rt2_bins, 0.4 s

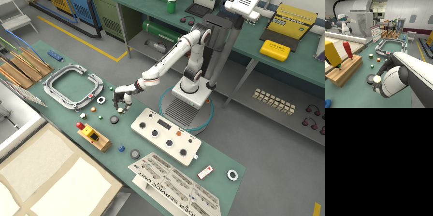R 673 -175 105, 54 6 -84, 12 -99 1, 12, tips 22 43 176, 21 91 177, 9 62 91, -14 58 82, -31 59 73. Base. Camera 902 294 926, -41 -28 -87, -58 81 1

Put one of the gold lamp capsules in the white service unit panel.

0 126 200 137 128 128 152 255 128 128 128 128 128 128 128 130 127 128 129 127 128 129 127 128 128 128
